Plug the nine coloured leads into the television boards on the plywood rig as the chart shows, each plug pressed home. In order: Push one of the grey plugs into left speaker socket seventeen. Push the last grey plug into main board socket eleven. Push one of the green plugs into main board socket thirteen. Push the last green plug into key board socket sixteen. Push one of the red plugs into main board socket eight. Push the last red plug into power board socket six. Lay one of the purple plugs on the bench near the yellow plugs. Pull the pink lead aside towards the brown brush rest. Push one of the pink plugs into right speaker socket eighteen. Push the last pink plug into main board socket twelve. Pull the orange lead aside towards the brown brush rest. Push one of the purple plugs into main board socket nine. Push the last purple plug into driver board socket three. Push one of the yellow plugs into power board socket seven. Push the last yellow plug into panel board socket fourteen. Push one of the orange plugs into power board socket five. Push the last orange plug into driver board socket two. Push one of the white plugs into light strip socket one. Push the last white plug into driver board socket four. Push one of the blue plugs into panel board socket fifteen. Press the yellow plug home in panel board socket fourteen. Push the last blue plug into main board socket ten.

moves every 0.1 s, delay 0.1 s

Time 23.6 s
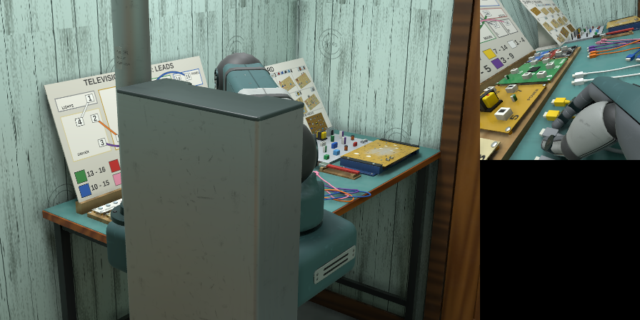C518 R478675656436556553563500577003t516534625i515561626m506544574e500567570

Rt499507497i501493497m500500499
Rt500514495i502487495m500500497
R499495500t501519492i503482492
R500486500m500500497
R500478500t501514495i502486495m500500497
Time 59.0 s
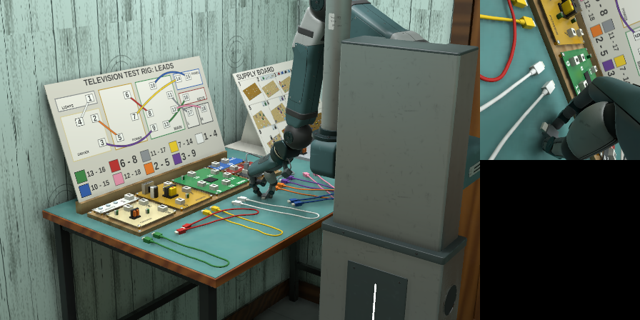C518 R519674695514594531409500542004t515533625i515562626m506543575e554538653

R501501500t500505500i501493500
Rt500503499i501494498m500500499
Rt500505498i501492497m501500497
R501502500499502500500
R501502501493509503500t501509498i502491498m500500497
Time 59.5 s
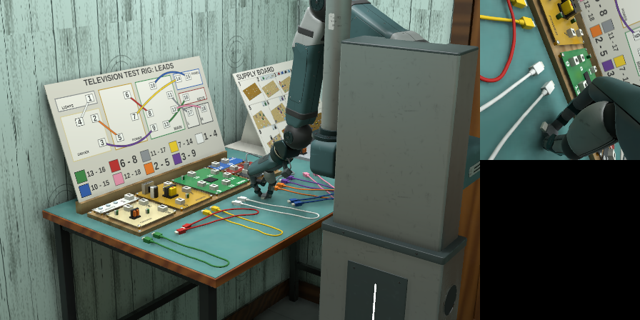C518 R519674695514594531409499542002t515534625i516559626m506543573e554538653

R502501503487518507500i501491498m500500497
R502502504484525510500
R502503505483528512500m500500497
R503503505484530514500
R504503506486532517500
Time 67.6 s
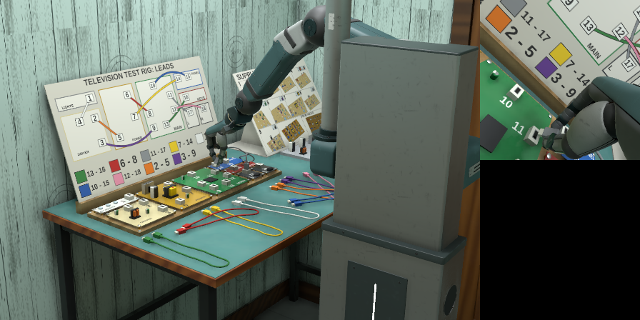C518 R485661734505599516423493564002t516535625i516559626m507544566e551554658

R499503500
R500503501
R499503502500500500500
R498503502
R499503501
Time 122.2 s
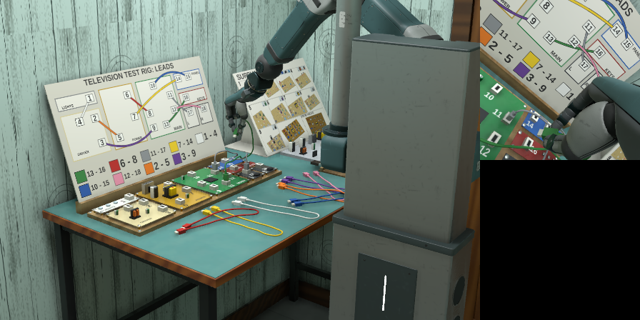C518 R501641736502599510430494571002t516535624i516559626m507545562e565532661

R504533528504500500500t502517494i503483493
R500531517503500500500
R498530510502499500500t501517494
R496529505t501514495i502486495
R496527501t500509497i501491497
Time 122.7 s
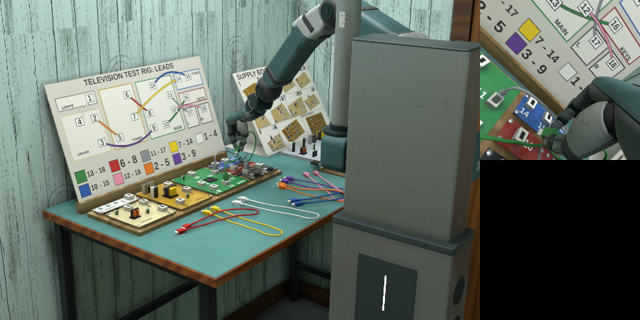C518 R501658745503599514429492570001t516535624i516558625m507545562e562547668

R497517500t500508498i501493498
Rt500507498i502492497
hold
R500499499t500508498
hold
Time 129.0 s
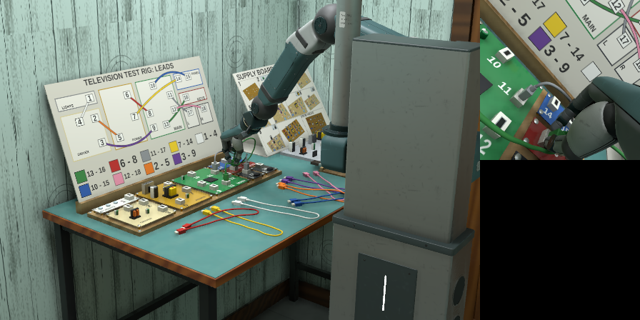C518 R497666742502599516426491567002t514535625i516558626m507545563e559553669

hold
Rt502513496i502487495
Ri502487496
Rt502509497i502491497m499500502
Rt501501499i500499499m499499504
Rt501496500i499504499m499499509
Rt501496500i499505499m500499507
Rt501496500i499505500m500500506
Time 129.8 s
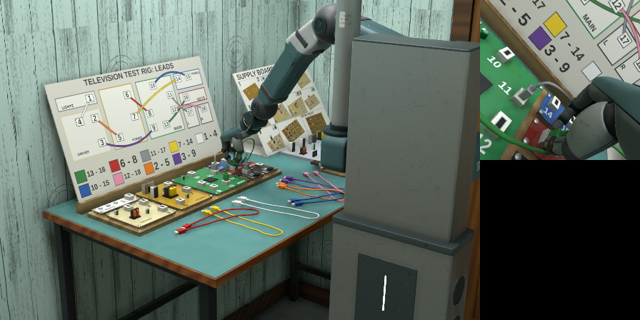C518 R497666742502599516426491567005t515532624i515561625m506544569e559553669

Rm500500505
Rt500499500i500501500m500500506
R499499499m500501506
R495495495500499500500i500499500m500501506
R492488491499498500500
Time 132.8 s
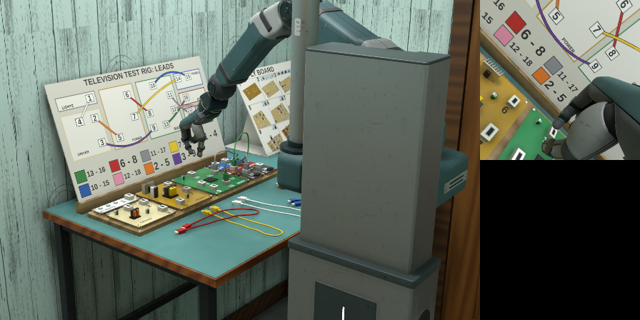C518 R470647707507599510425499566008t515530624i515563625m506544574e535541632

R501500496t500499500i500502500
R501500472498501502500t500498500i500503500
R502501447495502504500
R504501432494502504500
R504501430494502505500
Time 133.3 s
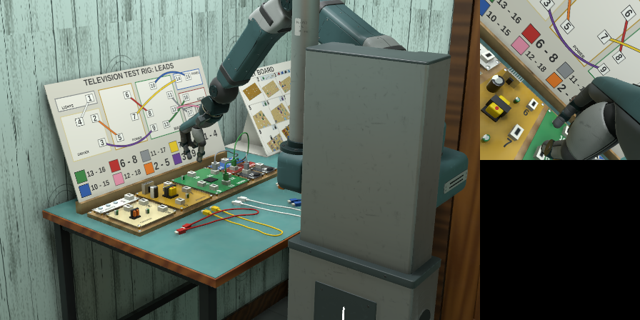C518 R471647686502600504427499568011t515528624i515566625m506544574e535532625

R503502430494502505500
R503503431493501504500
R502506437494501504500
R501512447495500503500
R500521461496500502500
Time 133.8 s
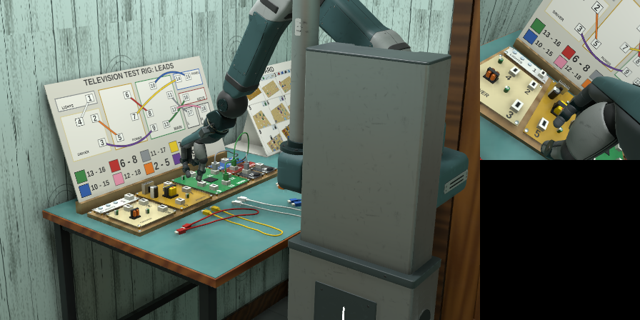C518 R471650657495600496428499569011t515528624i515566625m506544574e534523613

R500528473497500502500
R500532480
R500532484499499501500
R500521490
hold
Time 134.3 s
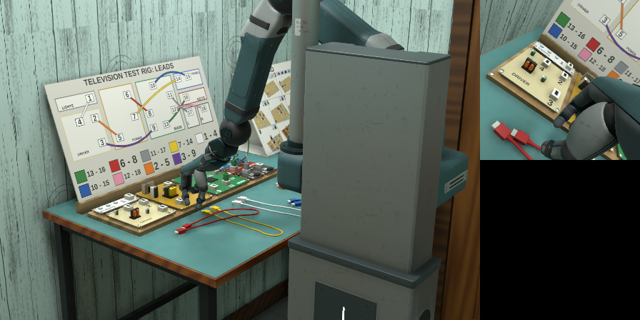C518 R471664647493599493427500569011t515528624i515566625m506544574e526531614

hold
hold
R499500500
R500502502499501500500
R504514509498505501500
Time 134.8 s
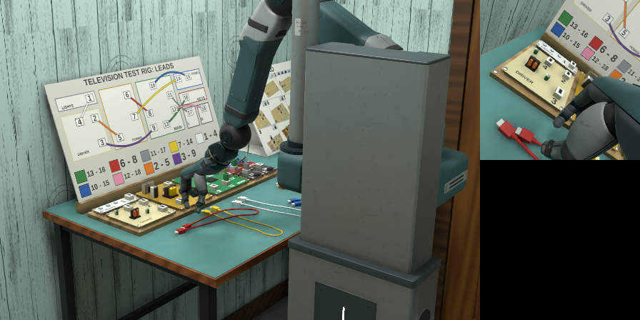C518 R471665648493599492428500569011t515528624i515566625m506544574e526531614

R506525515497508502500
R504526511498506502500
R501518502
R499509494500499501500
R497503489500498500500
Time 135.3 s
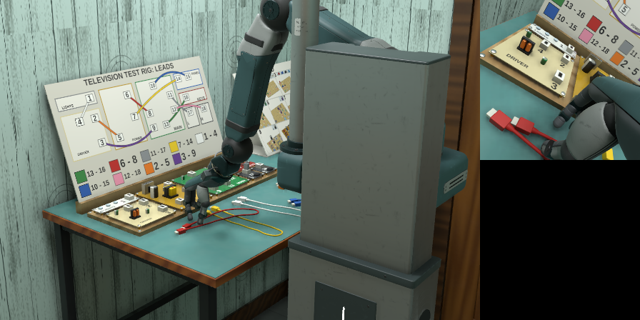C518 R472674650490599490433500574011t514529624i515566625m506544574e523540619

R495501487500497500500
R493501486500497500500t501499500
R492501487500497500500
R492501488500497500500
R494501492
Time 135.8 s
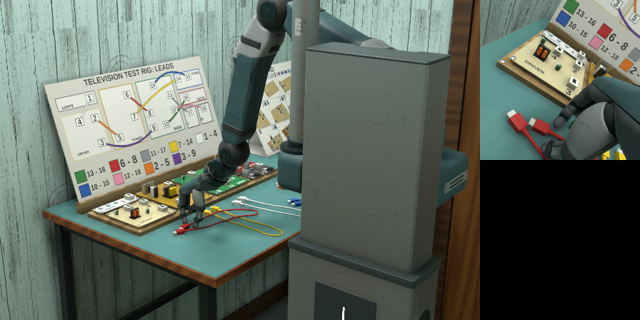C518 R469674645490599490429500571011t514528624i515566625m506544574e521539616

Rt502499501
hold
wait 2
R500501499t502501500i500499500
Rt501505500i500495500
hold
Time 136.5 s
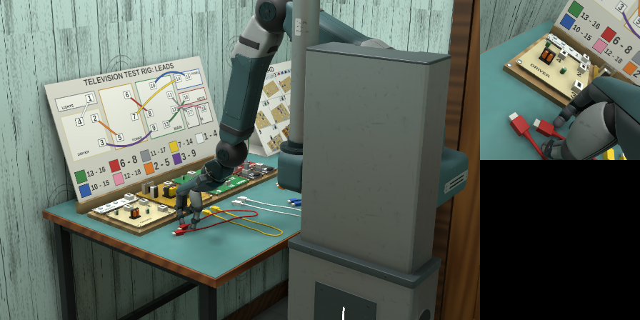C518 R468674644490599490429500570010t515529625i515565625m506543574e521539615

Rt500506500i500495500
Rt500506500i500495500
Rt500506499i501495500
Rt500507499i501495500
Rt500507499i501495500
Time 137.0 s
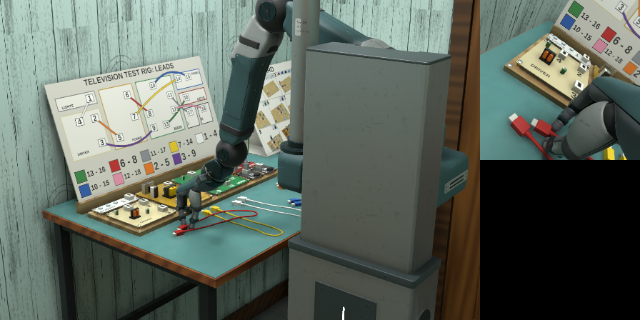C518 R468674644490599490429500570000t515535625i516557626m506543574e521539615

Rt500505500i500495500
Rt500504500
Rt501504499i501495499
Rt501507498i502491498m500500497
hold
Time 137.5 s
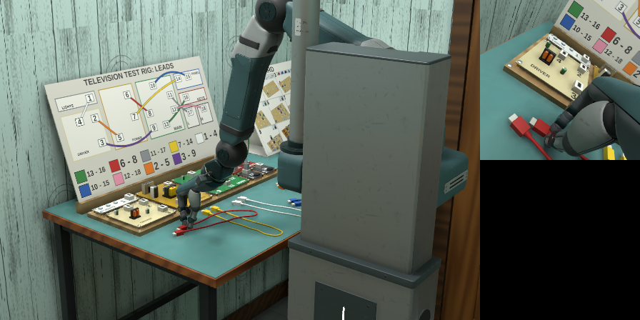C518 R468674644490599490429500570000t515538625i517554626m506543574e521539615

R501502500497506503500m500500497
R502502500492515508500t500508498m500500497
R504503501489521513500
R504504501489522515500m500500497
R504505502490521517500
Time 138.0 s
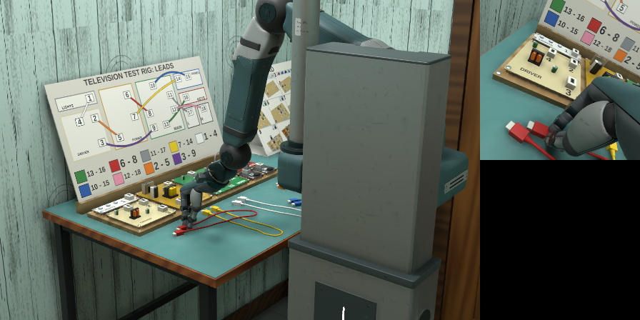C518 R468674644474595483445500584000t514539625i517553626m506544569e521541617

R504506502490521519500
R504507503491520521500i500493498m500501498
R504507504492518522500
R504507504493516523500
R504507504494514524500t501507498i501494498
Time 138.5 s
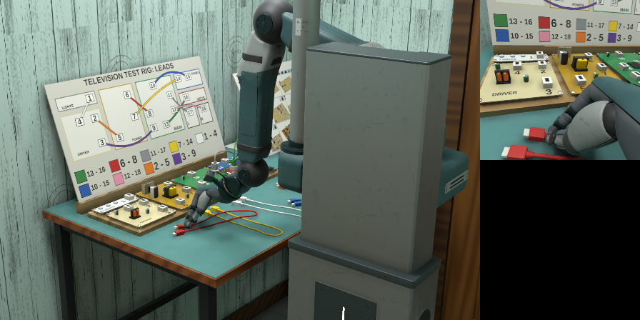C518 R469674645434574486479500598000t515541624i517549625m506545566e519550620

R503508505496512524500
R503507505497510524500t500508498
R503506504498507519500
hold
hold
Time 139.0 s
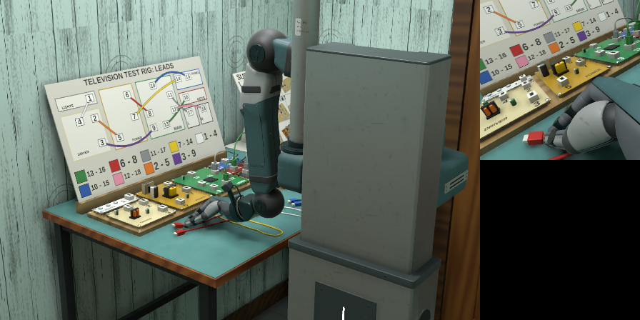C518 R469675647412547494493501600000t517539625i517549625m506545566e516565623

hold
hold
R500501501t500514495i502490496
R500493501t501519493i503485493m500500499
R500484501t501521492i503483492m500500498
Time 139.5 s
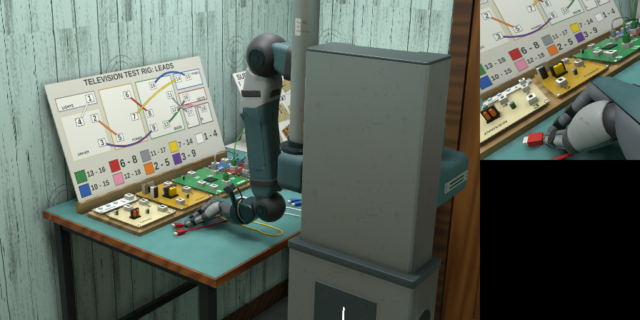C518 R469675647412547494494500600000t515540625i517550625m506545566e516564623

R500477501t502517494i503485494m500500497
R500478500t502519493i503483493
R500486500t503519493i504482492
hold
Rt502503499i500501500m500500503
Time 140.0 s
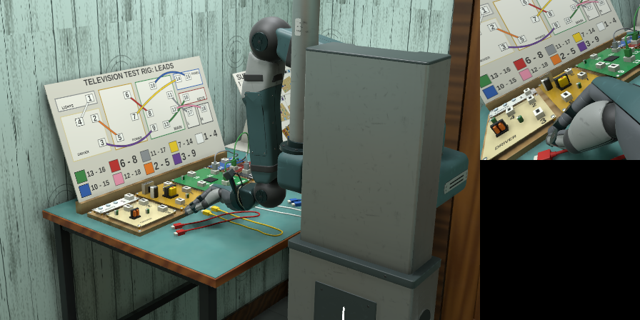C518 R469666647412547494494500600000t513541625i517549625m506545563e518556622

Rt503512496i502492497m500499505
Rt503518494i503485494m500500503
R500498499500500499500t503519493i503483493m500501500
R501487499501497490500t502510496i501490496m500500501
R502476498503493479500t502495499i499508501m500499505
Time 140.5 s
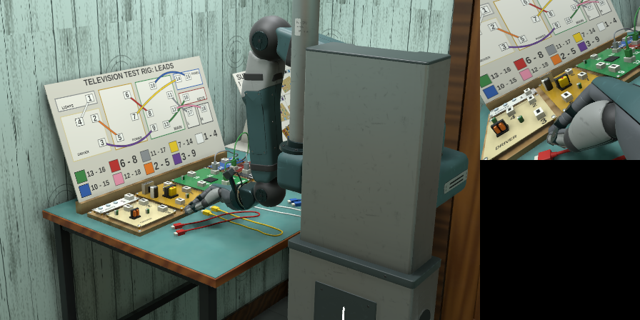C518 R469665647415552493492500600000t513543624i517551626m506545566e519552622

R504477497504490473500t502484500i499514500m500500506
R504486497505487472500t501484500i499516501m500500506
R502493498507483472500i499511500m500500503
R501496498509480473500t500495500
R501501497510477475500m500500501
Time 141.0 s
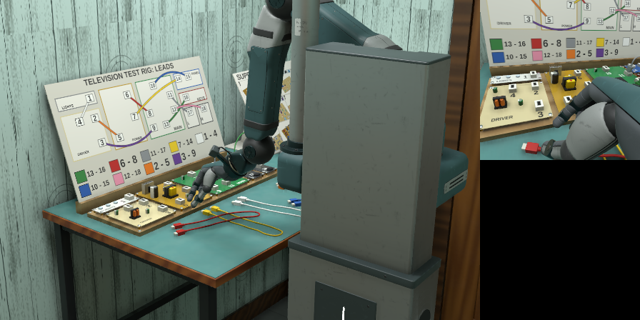C518 R472659646452586484467499594013t514527624i515567626m506544574e527530615

R501506496511475476500
R501510496513473479500
R501512497513474483500
R501509498508483490500t501501500
R500504499503493496500
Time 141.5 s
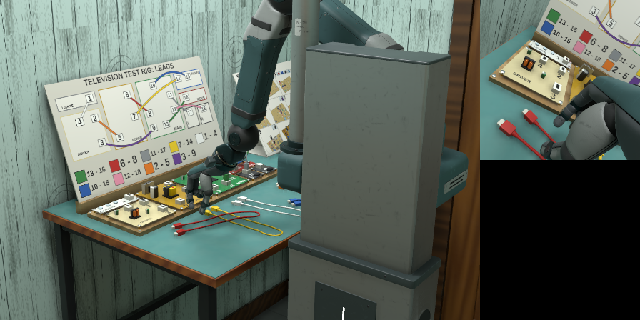C518 R474664644490599490431500572014t515527624i515567626m507544574e527530614

Rt500501500
hold
R499500500499502501500
R492501501494512508500
R484502502488521515500
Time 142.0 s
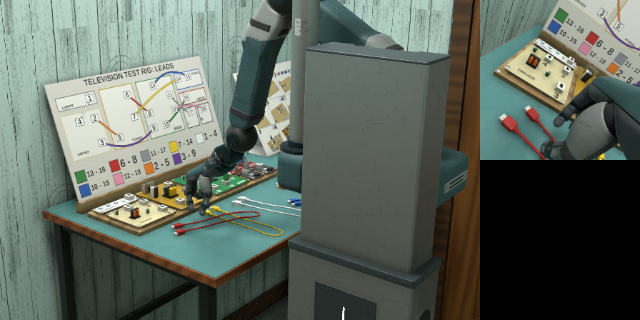C518 R473665644485598488435500576013t515527624i515567626m507544574e526531614

R481504501487524518500
R482507501489520518500
R487513500492514514500
R492518501495509510500
R496520501
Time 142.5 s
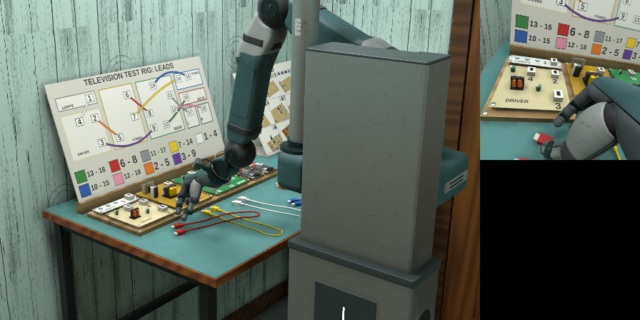C518 R464669645455587481462501592013t515527624i515567626m507544574e521540616

R499519500
R500512500
hold
hold
Rt500504500i500495500
hold
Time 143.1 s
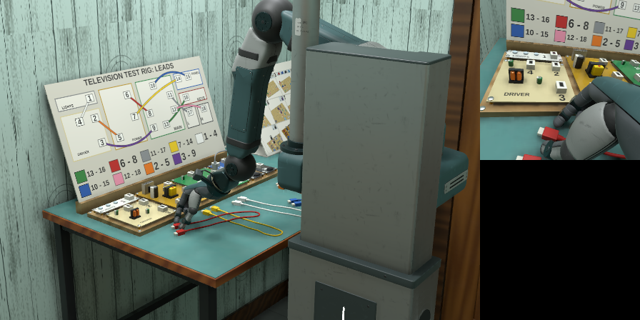C518 R463674645453586481463500593011t515529624i515566626m507544574e519545617

Ri500494500
Rt500504500i501493499
Rt500504500i501492499
Ri501492499
Rt499500500i500499500
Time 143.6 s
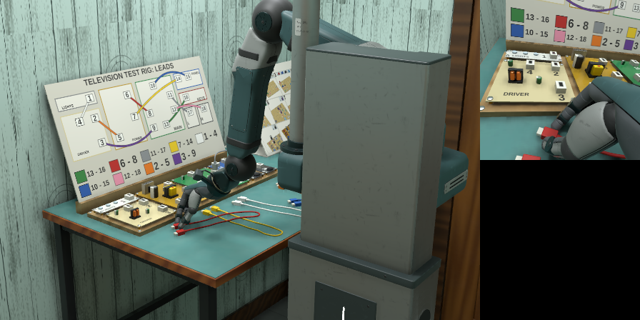C518 R463674645453586481463500593003t516533624i516559626m507544574e519545617

Rt499503499i500495498m500500499
R501502500500501501500t500504499m500500497
R502503500497507509500t500506499i501494498
R504505500494513518500m500500497
R505506500493515523500m500500497
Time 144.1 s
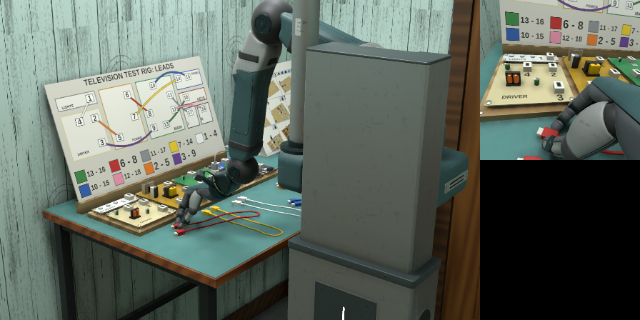C518 R463675645441579483471500596003t516533624i516558625m507544572e518548618

R505507501493514525500
R505507503494513526500m500500497
R505506504496510526500
R503505503498506517500t498505498m500500497
hold
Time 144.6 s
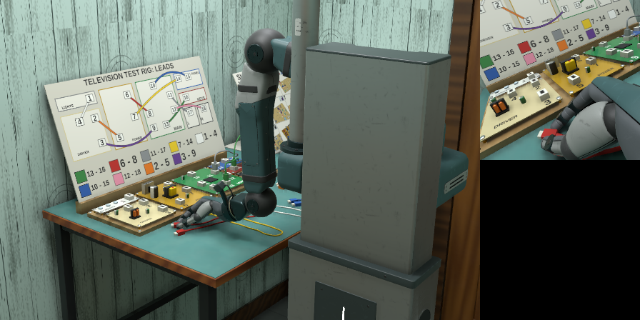C518 R464675646412547492491500600003t517533625i516558625m507544567e515565621

hold
R501501500500500500500
Rt498508498i500494499
Rt499513496i502489496
R501500500t499518494i502484494m500500499
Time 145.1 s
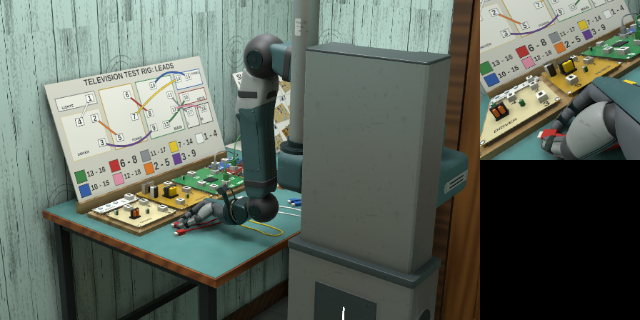C518 R464675646412546492491500600003t517533624i516557626m507544566e515565622

R501492500m500500498
R500483500m500500497
R500477500t501515495i502487495
R500478500t501510497i501492497m500501498
R500486500t501508498i501493498
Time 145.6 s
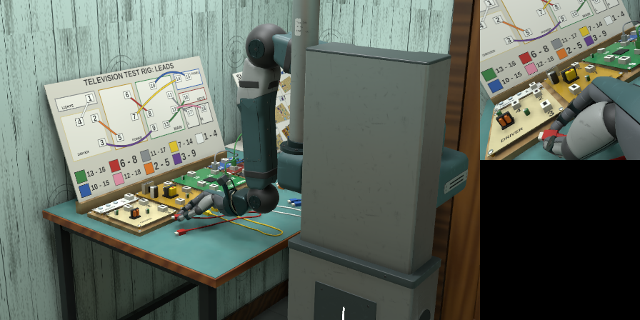C518 R465668646412547492491500600002t515534624i516557625m507545563e516557621

hold
R500499500
hold
hold
hold
R500472498501498495500
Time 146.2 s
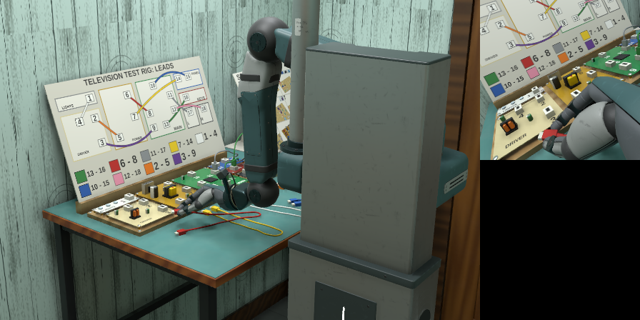C518 R465666646412547492491500600003t515533624i516558626m507545563e517556621

R500443496501496489500
R501427495502495486500t502509497
R501427494502494485500t502511497i502490497
R500428495503493485500t502513496i502488496
R500428494503492485500t501514496i502486495
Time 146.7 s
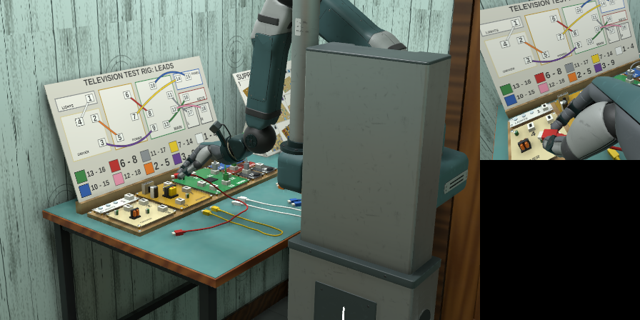C518 R465634644426566487482500598002t515534624i516558626m507545563e534518607

R500428494504491485500t502515495i503484494
R499428494504490485500t502517494i503483493
R498428494505489485500
R498427494506487484500
R499428493507485483500
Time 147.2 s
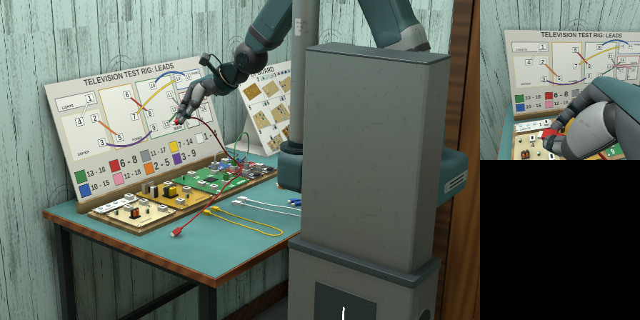C518 R466594641452586481462499593002t515534624i516557625m507545563e561498588

R499428493508483483500
R498429492509480483500
R497428491511478483500
R498428491513475484500
R498434491513475486500
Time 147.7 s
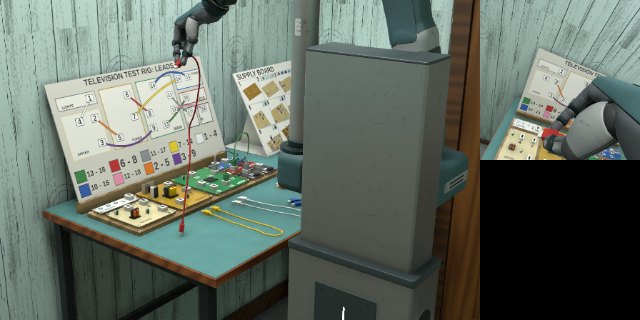C518 R467562638482597485434499575002t516534624i516557625m507545563e572494580

R499457494508483491500
R498483497503493496500
hold
Rt501512496i502488496
R500500499t501507498i501493498
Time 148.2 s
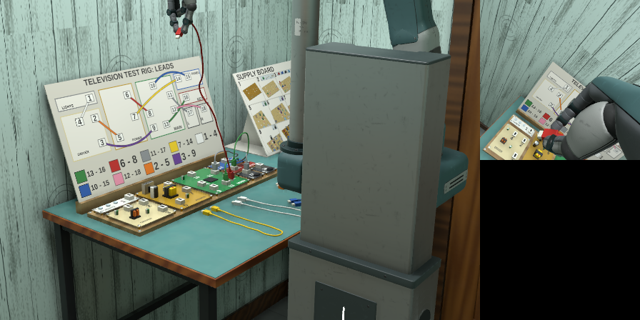C518 R467551637492599491423500564002t516534624i516558625m507545563e572494580

hold
hold
hold
hold
hold
